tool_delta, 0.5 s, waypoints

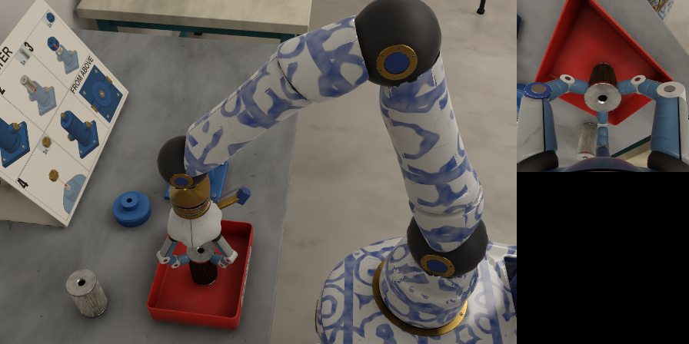R -104 783 474, 1 100 1, 0 1 -100, 43, tips 0 -30 133, 26 14 132, -25 14 132. Base. Camera 861, 0 76 65, 100 0 0

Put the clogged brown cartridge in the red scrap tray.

R500500499501501500521t500490508i510506510m490506510 B500500500
